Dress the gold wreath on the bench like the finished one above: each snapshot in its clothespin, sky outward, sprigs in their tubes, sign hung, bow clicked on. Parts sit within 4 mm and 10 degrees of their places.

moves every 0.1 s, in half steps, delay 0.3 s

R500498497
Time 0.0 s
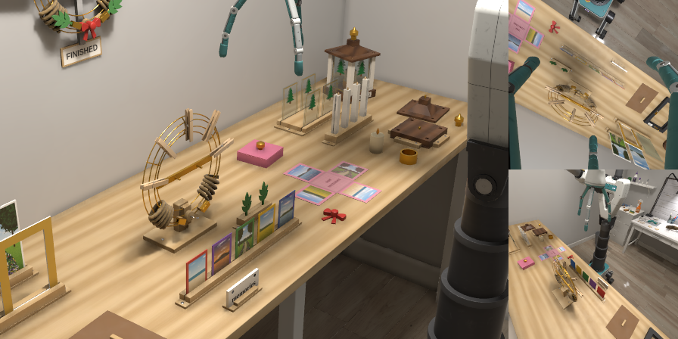C527 R513618601500600500444500417175t500404700i583548700m417548700e568559673

hold
R502498499
B500501500
R506498500 B500502500
R506498500 B500503500
R506500500 B500504500
R505500503 B500504500
R507500505 B501505500
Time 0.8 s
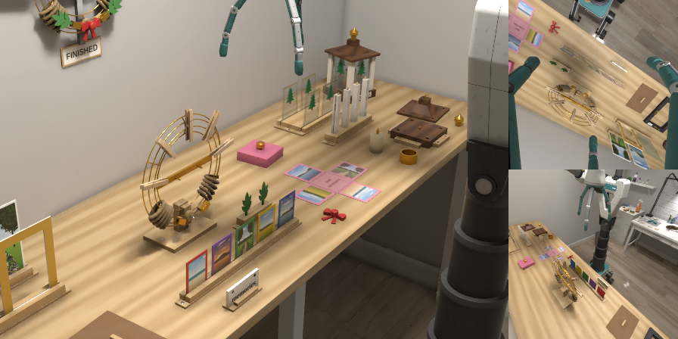C527 R513618602500600500444500417175t500404700i583548700m417548700e568559673

R508498506 B501505500
R509498508 B500506500
R509498508 B500506500
R512498511 B500507500
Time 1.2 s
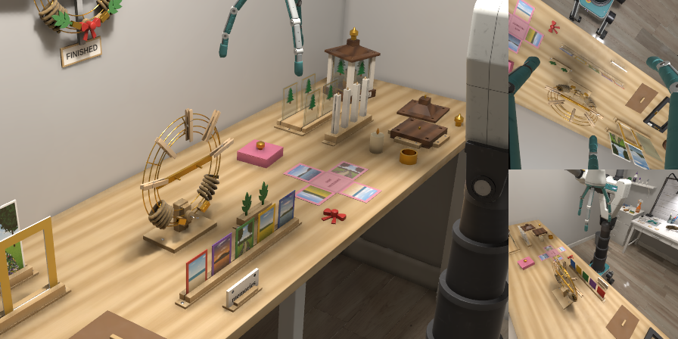C527 R513618601500600500444500417175t500404700i583548700m417548700e568559673

R511498512 B501508500
R512498514 B501509500
R513498512 B501509500
R515498514 B500509500
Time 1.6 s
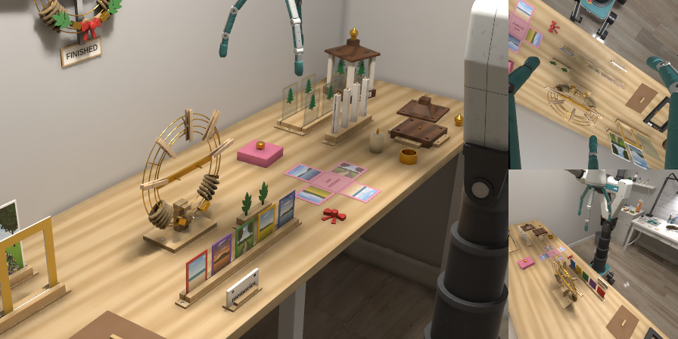C527 R513618601500600500444500417175t500404700i583548700m417548700e567559673

R516498515 B500510500
R517498517 B500511500
R517500520 B501511500
R517500520 B501511500
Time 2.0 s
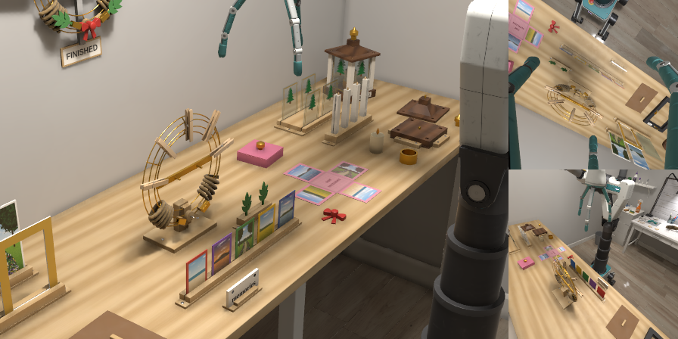C527 R512618601500600500444500417175t500404700i583548700m417548700e567559673

R518500521 B501512500
R520498523 B501513500
R521498521 B501513500
R521498521 B501513500
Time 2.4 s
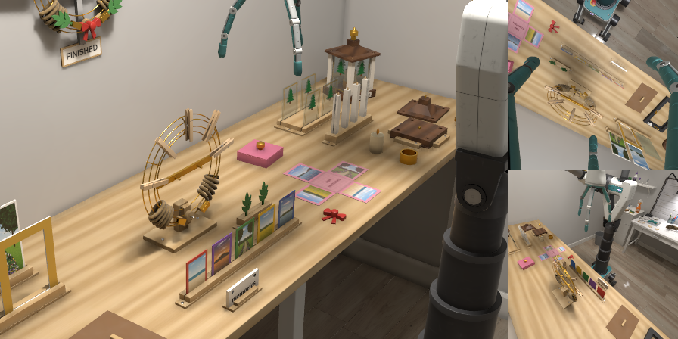C527 R512618601500600500444500417175t500404700i583548700m417548700e567560673

R521498524 B500514500
R522498526 B500515500
R522498526e528502529 B501515500
R522498526e529498527 B501515500
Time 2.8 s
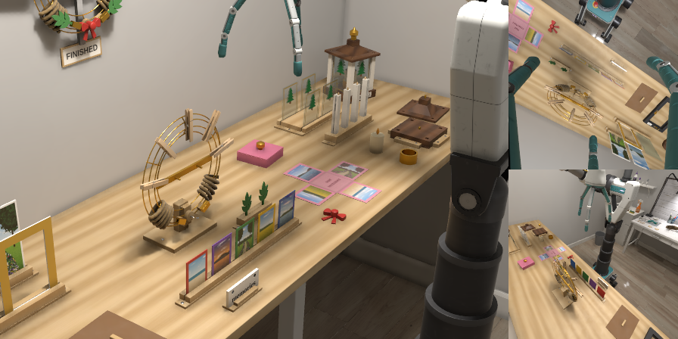C527 R512618601500600500444500417175t500404700i583548700m417548700e567561673

R522498528 B501515500
R525498529 B501516500
R527498527 B501516500
R525500529 B501517500
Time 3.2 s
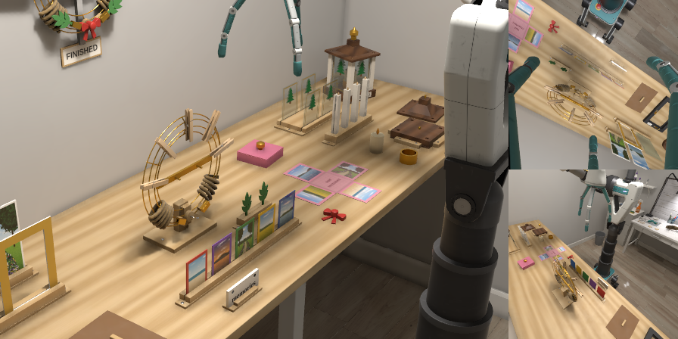C527 R512618601500600500444500417175t500404700i583548700m417548700e567561672

R525498529 B501517500
R526498530 B501517500
R526498530 B501517500
R528498532 B501517500
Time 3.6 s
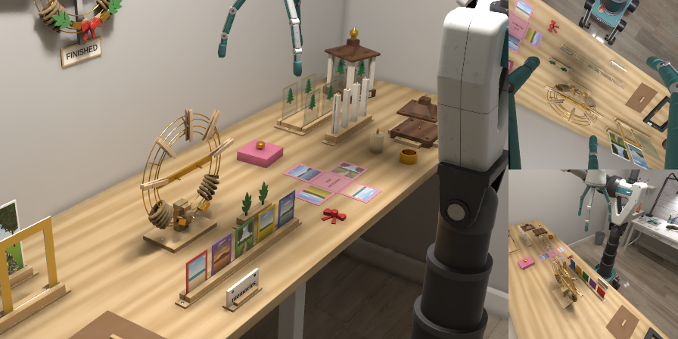C527 R512618601500600500444500417175t500404700i583548700m417548700e568561671

R526498530 B501518500
R526498530 B501518500
R526498530 B501518500
R528498532 B501518500
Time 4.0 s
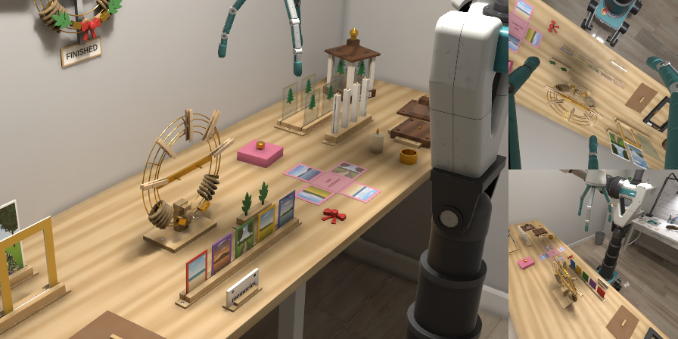C527 R512618601500600500444500417175t500404700i583548700m417548700e569562670

R529498533 B501518500
R529498533 B501518500
R526498533 B501518500
R528498534 B501518500
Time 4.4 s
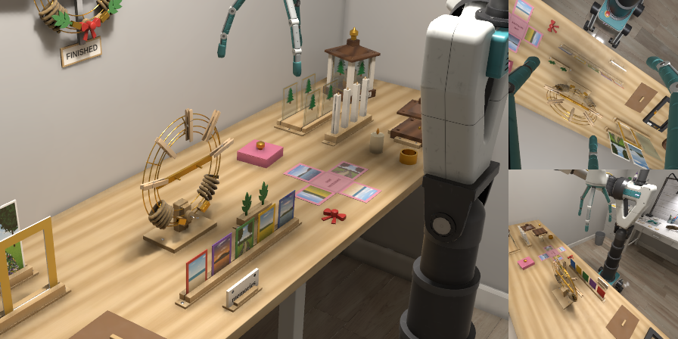C527 R512618600500600500444500417175t500404700i583548700m417548700e570564668

R528498532e547506523 B501518500
R528498532 B501518500
R528498532 B501519500
R528498532 B501519500
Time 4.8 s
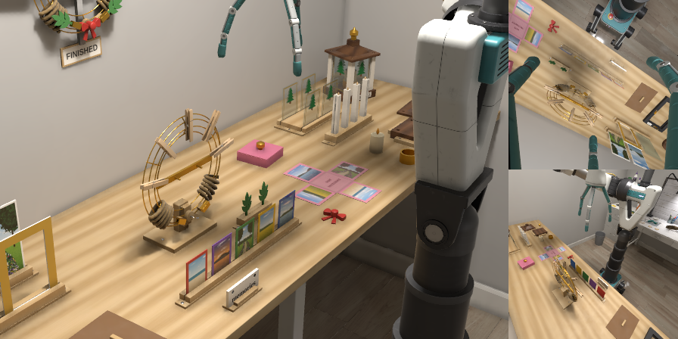C527 R512618601500600500444500417175t500404700i583548700m417548700e572565666

R528498532 B501518500
R528498532 B501517500
R529498533 B501517500
R528498534 B501518500
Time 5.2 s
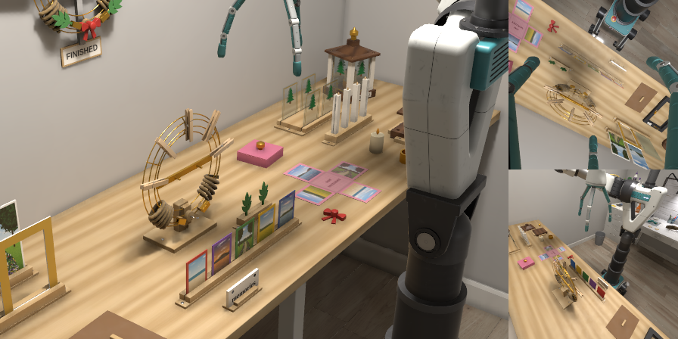C527 R512618600500600500444500417175t500404700i583548700m417548700e574566663

R526498530 B501518500
R525498529 B501517500
R524498527 B501517500
R526498530 B501517500
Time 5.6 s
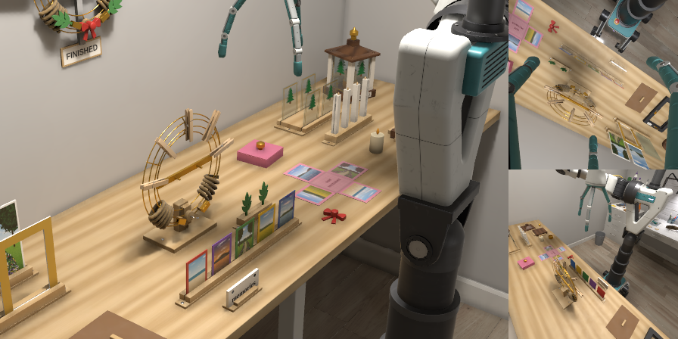C527 R512618601500600500444500417175t500404700i583548700m417548700e577568660

R526498530 B501516500
R525498529 B501515500
R525498529 B501515500
R524498527e545508509 B501516500
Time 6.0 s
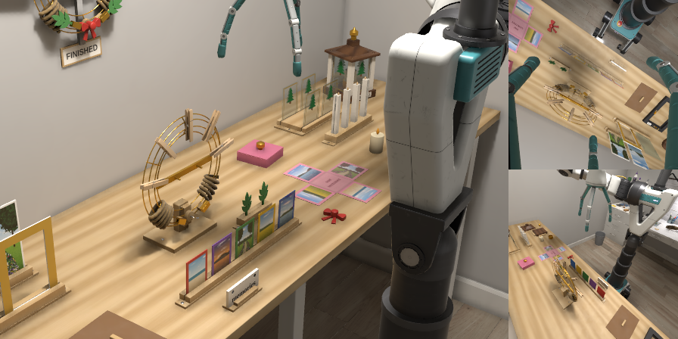C527 R512618600500600500444500417175t500404700i583548700m417548700e579570656

R522498526e543506507 B501515500
R521498524 B501515500
R521498524 B501514500
R521498524 B501514500
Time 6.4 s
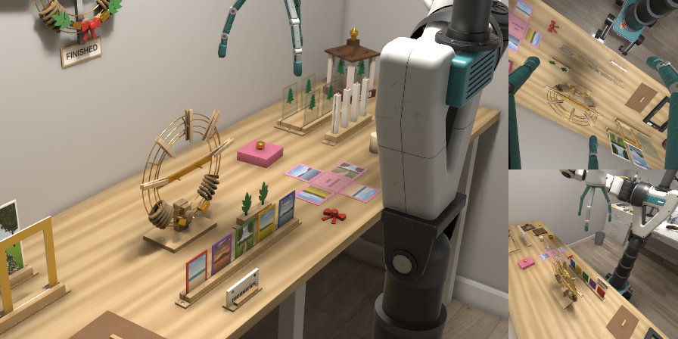C527 R512618601500600500444500417175t500404700i583548700m417548700e582572653

R520498523 B501513500
R520498523 B501513500
R521498521 B500512500
R520498520 B500512500
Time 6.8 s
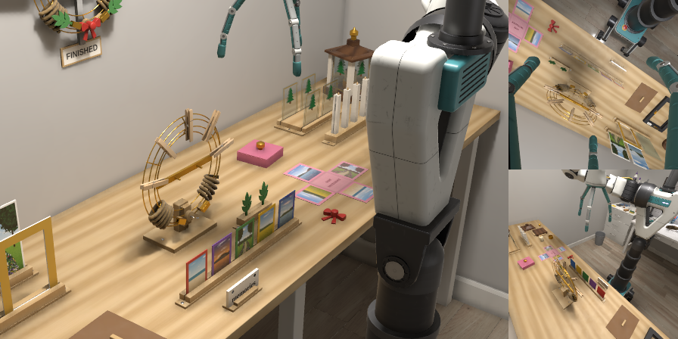C527 R512618601500600500444500417175t500404700i583548700m417548700e584572649

R519496518 B501511500
R516496518 B501511500
R513498518 B500510500
R515498517 B500510500
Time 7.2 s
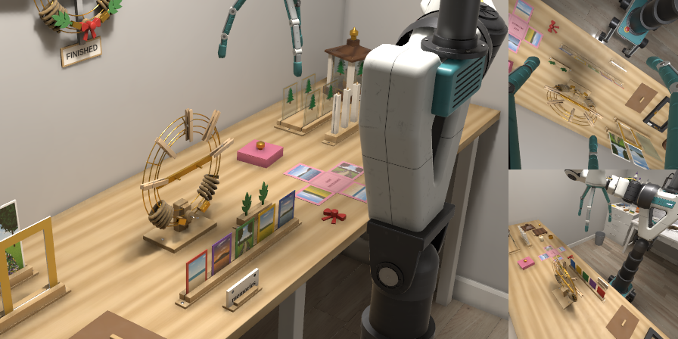C527 R512618601500600500444500417175t500404700i583548700m417548700e586574645

R518498514 B501509500
R515498514 B501509500
R512498514 B500508500
R512498511 B500507500
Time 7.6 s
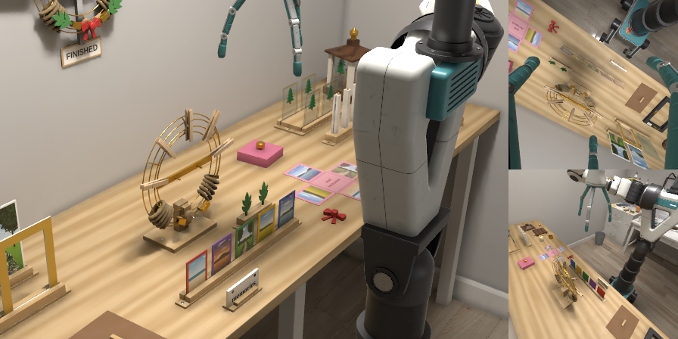C527 R512618601500600500444500417175t500404700i583548700m417548700e587575642

R511496509 B501507500
R511498509 B501506500
R508498509 B500506500
R508498506 B500505500
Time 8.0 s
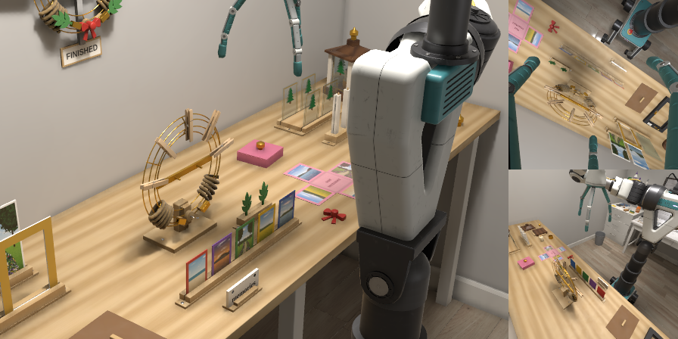C527 R512618601500600500444500417175t500404700i583548700m417548700e588576639

R510498505 B500504500
R505498503 B500503500
R505498503 B500503500
R504498502
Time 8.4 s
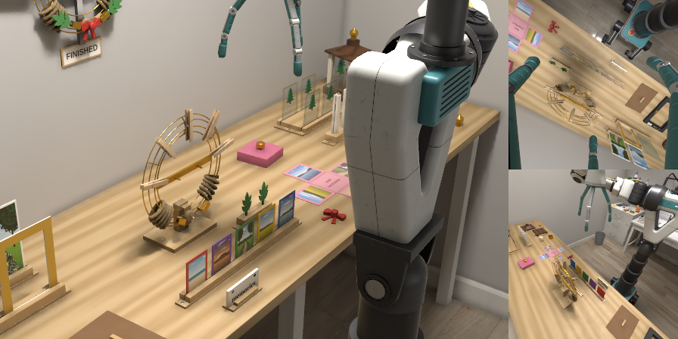C527 R512618601500600500444500417175t500404700i583548700m417548700e589577637

B500502500
R502498499
hold
hold
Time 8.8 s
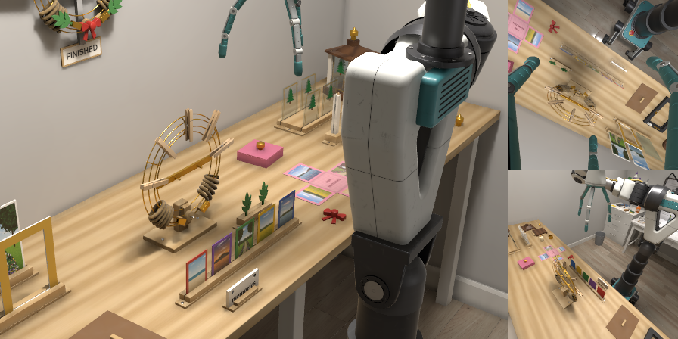C527 R512618601500600500444500417175t500404700i583548700m417548700e590577636

hold
R498516494494504502500t500504500i497498500m503498500
R493538492488508505500t500509500i492495500m508495500
R486570491481514509500t500512500i490494500m510494500
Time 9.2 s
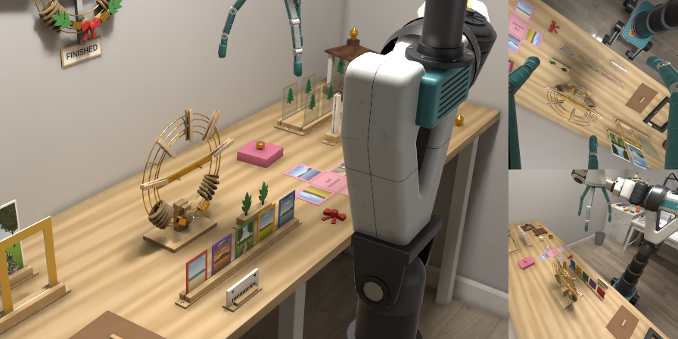C527 R512618601500600500444500417175t500404700i583548700m417548700e589578636

R481594490475518511500t500511500i490495500m510495500
R478616487468522512500t500511500i490495500m510495500
R475626487465524515500t500511500i491495500m509495500
R476632484464524516500t500511500i491494500m509494500
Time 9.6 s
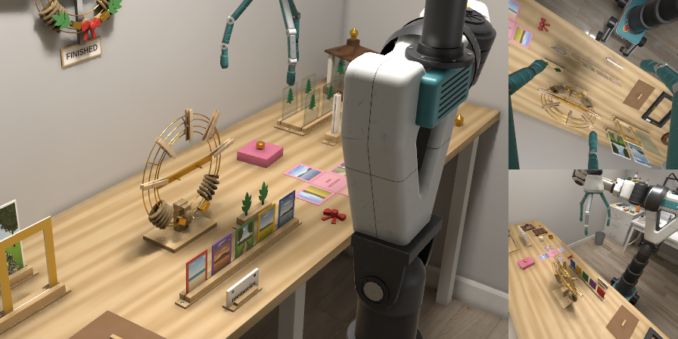C527 R511625600497600493440492420156t500416700i573542700m427542700e592581636

R476636484464526516500t500511500i491494500m509494500
R476636484462526517500t500511500i490494500m510494500
R474638486462526517500t500511500i490495500m510495500
R476638484464526516500t500511500i490495500m510495500e539530487
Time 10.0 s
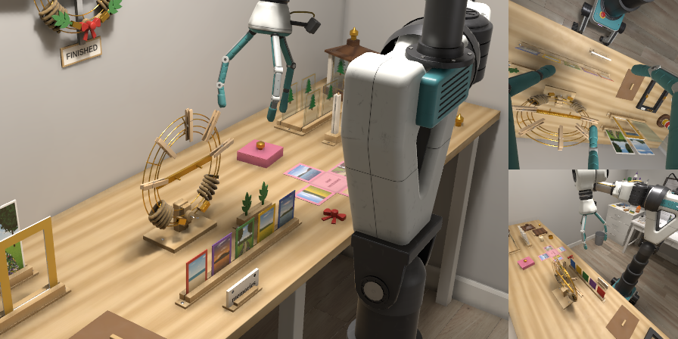C527 R506647597487596473432472432128t500430700i561535700m439535700e602591635

R476638484464526516500t500511500i490494500m510494500
R474638483464526516500t500511500i490494500m510494500
R476638484464526516500t500512500i490494500m510494500
R477630483469524514500t500512500i490494500m510494500
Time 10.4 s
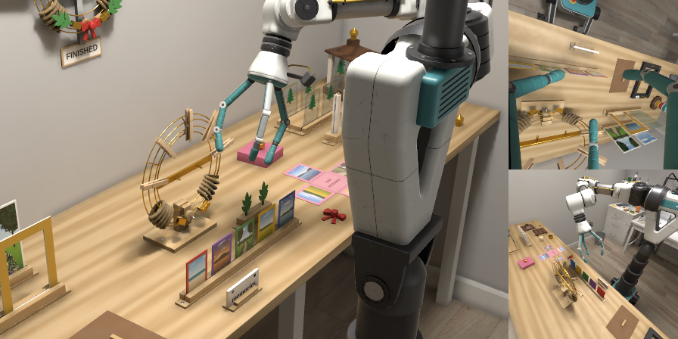C527 R500670593474586456426453452098t500445700i548528700m452528700e609598633

R479620482475520511500t500512500i490494500m510494500
R480606480484514509500t500512500i489494500m511494500
R482594479490510506500t500513500i489494500m511494500
R483584478493506504500t500512500i489494500m511494500e463536503
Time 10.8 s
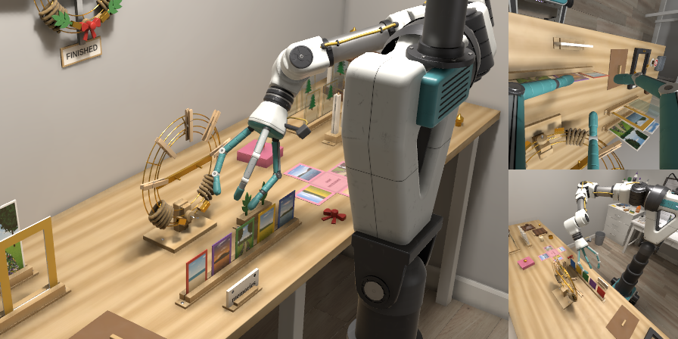C527 R495692590461573444425439473068t500461700i535520700m465520700e610604633

R486578478t500506500i495497500m505497500
R487564482t500503500i495497500m505497500
R490550485t500507498i492495498m508495498
R495530488t500501500i498499500m502499500
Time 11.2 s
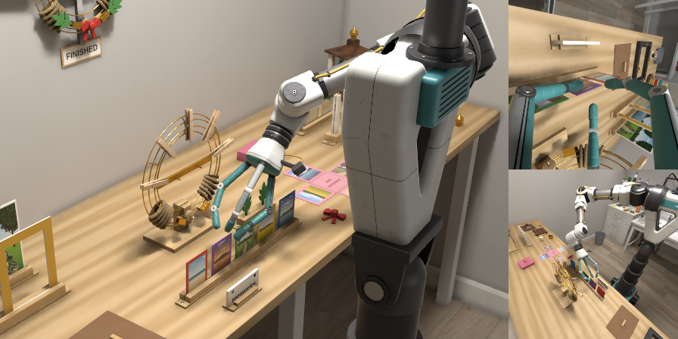C527 R492708587455567441426435482036t500477700i522513700m478513700e604612633

hold
hold
hold
hold
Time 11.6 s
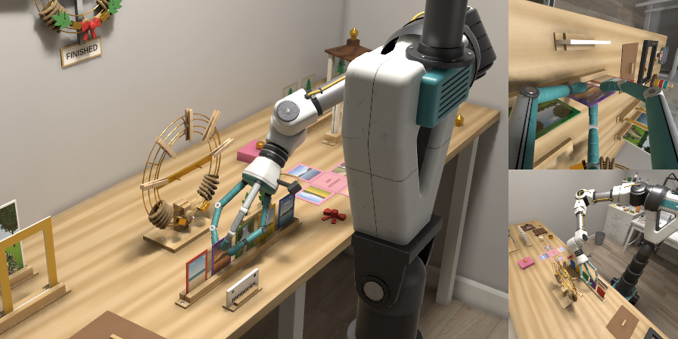C527 R490716585455567441426435483026t500481699i517510699m483510699e599616633

hold
hold
R500494494
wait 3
R500502497t500503500i498498500m502498500
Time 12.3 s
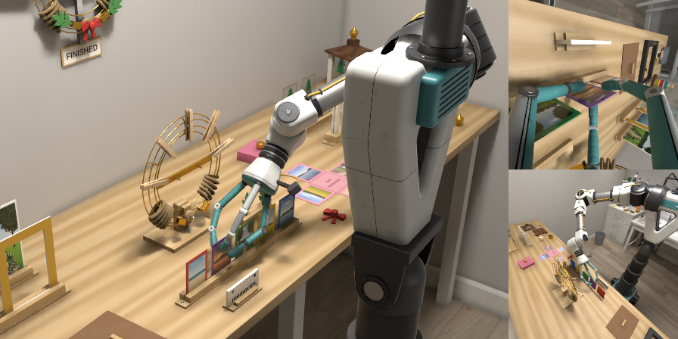C527 R490716584455567441426435483030t500479700i518511700m481511700e599617633

R500508500t500506500i495497500m505497500
R500508500
Rt500506500i495497500m505497500
Rt500506500i495497500m505497500
Rt500506500i495497500m505497500
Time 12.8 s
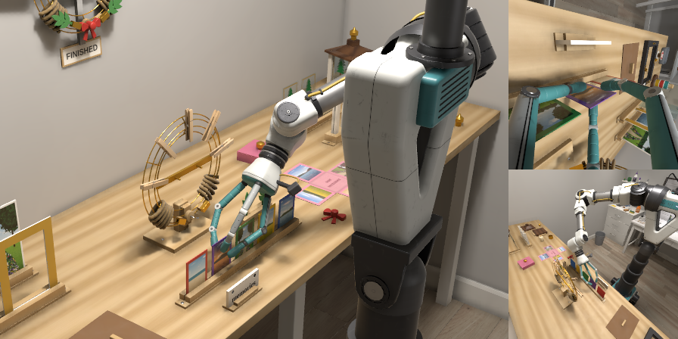C527 R490717584455567441426435483024t500482700i516509700m484509700e599617633

Rt500506500i495497500m505497500
Rt500506500i495497500m505497500
Rt500505500i495497500m505497500
Rt500502499i498499499m502499499
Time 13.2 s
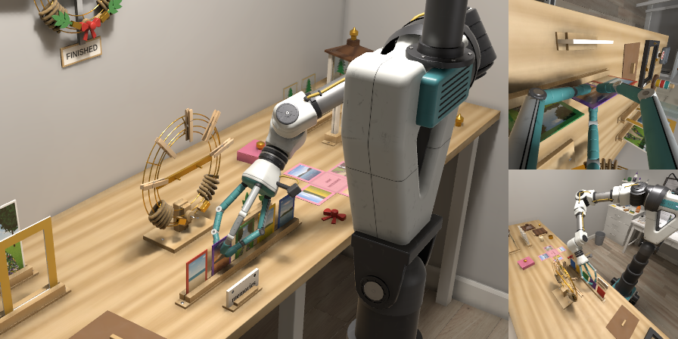C527 R490717585455567441426435483009t500490700i510506700m490506700e599617633

Rt500509496i490494495m511493495
Rt500516492i481489490m520488489
Rt500521491i475485487m527484486
R500494497
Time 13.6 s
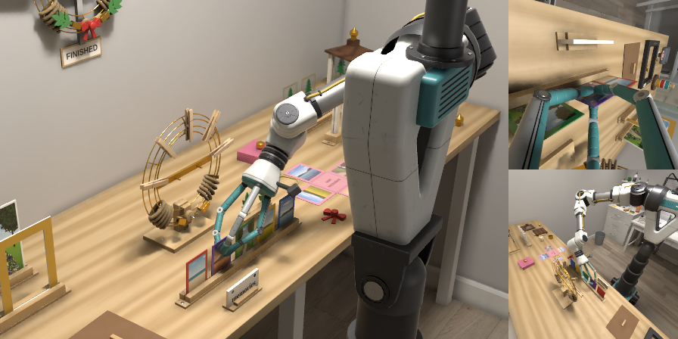C527 R490717585455567441426435483002t500494700i506503700m493505700e599617633

R500478497t500519492i476486487
R499458496503500500500m525484487
R492434494507500496500
R484422488513500491500
R469428482521500484500
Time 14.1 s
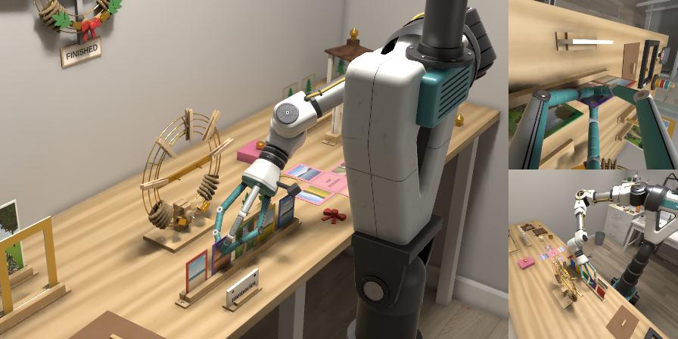C527 R490717585455567441426435483000t500496699i504503699m494504699e599617633

R456444474528500478500
R445456471534500472500
R442462471539500471500e397490513
R441462472540502470500
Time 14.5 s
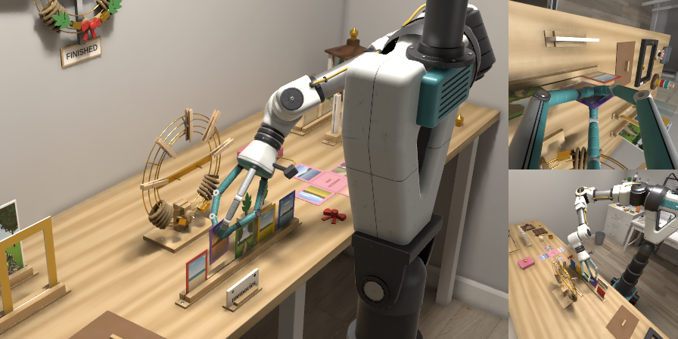C527 R488706584458572445423439479000t500496699i504503699m494504699e600612634

R442462471542502472500
R442462471540502473500m525485487
R442464471540500473500
R442464471539500471500
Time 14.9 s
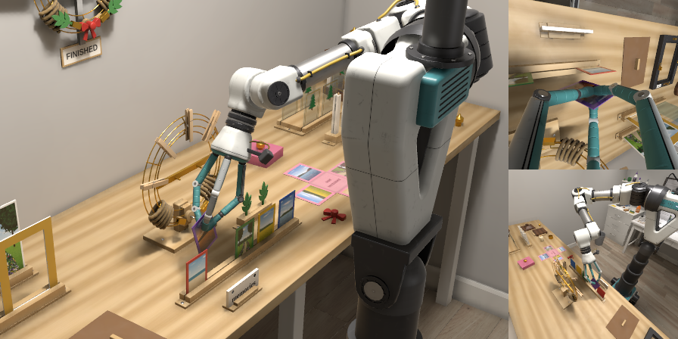C527 R480701581471588462415458467000t500497699i504502698m494504699e584611636

R441466469540500470500
R441466469540500470500t500519492
R441468469540500470500
R442468471539500471500
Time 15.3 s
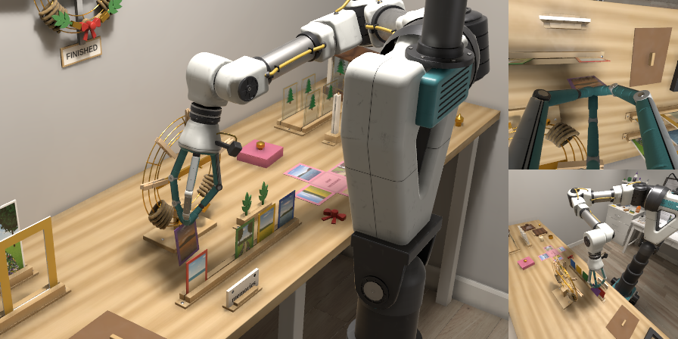C527 R471696578486598483410481461000t500497698i503504698m496502698e559608634

R444468469539500471500e358460414
R444470469539500471500
R442470471540500470500
R438472475539500471500t500516493i481487490m520489490
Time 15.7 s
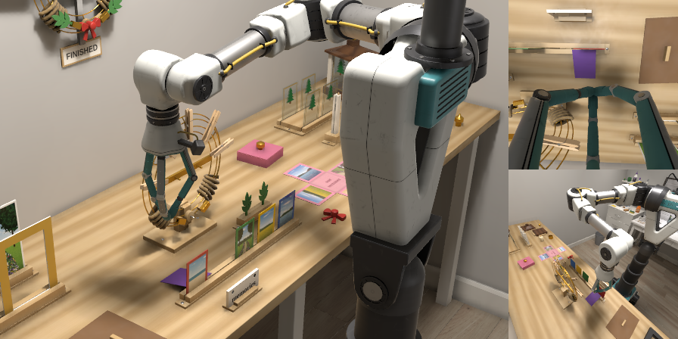C527 R462691575504600506409506459000t500497698i503504698m495502699e532603624

R433472481537500473500t500507497i492494496m510496496e392468374
R426476501530498479500t500501499i498498499m503500499e411466384
R424482519522498486500e437476404
R434490528
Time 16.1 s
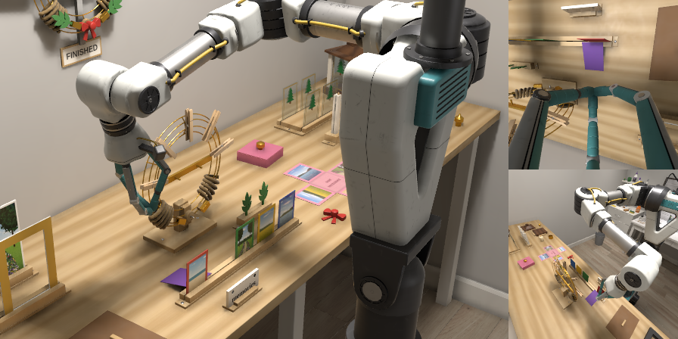C527 R453686572521594528412530463000t500497698i503504698m495502699e510597606

R453494528506500498500
R473498518
Rt500501501i498498501m502500501
hold
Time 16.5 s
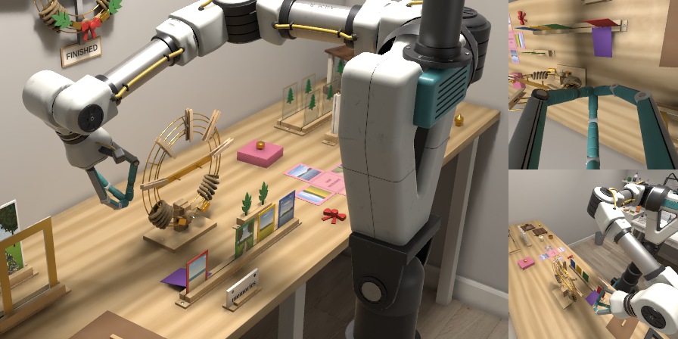C527 R441682574530586541416544468000t500495698i505504699m494503699e497593588

Rt500498500i500499500m500501500
Rt500504498i494496497m507497497
Rt500505498
R509500495500500503500t500503499i496497498m505498498
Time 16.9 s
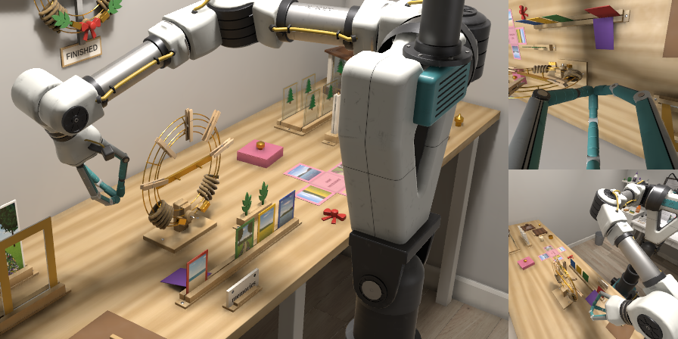C527 R438682577531586541416545469000t500495700i505504700m494504700e496594586

R526506490498500504500t500495500i503501499m497502499
R548514485495500504500t500486500i511506500m489507500
R571522478492500507500t500484500i513508500m487508500
R591530471491502508500e544504568
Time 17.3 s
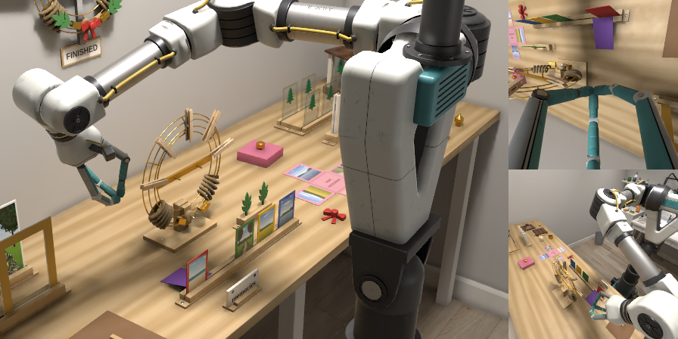C527 R438682577530586541416544468000t500494699i505503700m495504699e496594587

R607534467489502509500i504502500e552504574
R617538467487502509500m499500500e557508575
R618538465487502509500t500501500
R611544466487502509500
